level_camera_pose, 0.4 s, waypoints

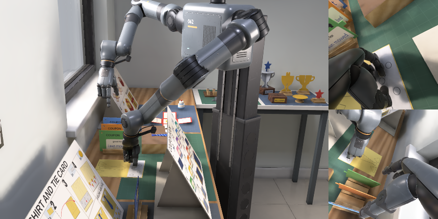R -238 464 1524, 5 97 26, -19 26 -95, 59, tips 34 0 125, 29 105 124, 6 46 80, -13 42 74. L -115 707 1320, 6 92 -39, 21 -39 -90, 9, tips 18 -28 108, 25 -62 108, 6 -44 74, -13 -40 67. Base. Camera 717, 0 32 95, 100 -1 0
R440616631505597526481526405059t500500500i500500500m500500500r500500500 L471677580506592461521461410009t500500500i500500500m500500500r500500500 B500500500

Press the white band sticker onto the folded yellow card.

R440616631504597525480526405070t483488497i499497501m500498496r500498492 L472678581507591460521459411018i502481506
